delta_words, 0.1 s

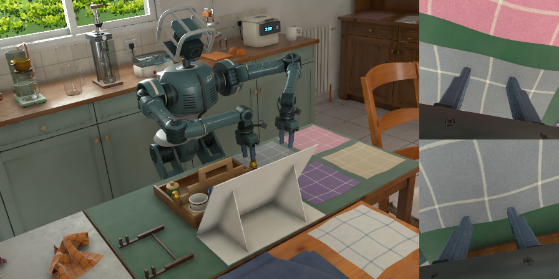R 97 859 1705, 5 100 3, 51 0 -86, 50. L 278 860 1819, -5 100 -2, 52 1 -85, 51. Base. Camera 901, -4 41 91, 100 9 0

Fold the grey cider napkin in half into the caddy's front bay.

R down 14 away 2 tipaway 0 L right 1 down 13 tipaway 0 B500500500
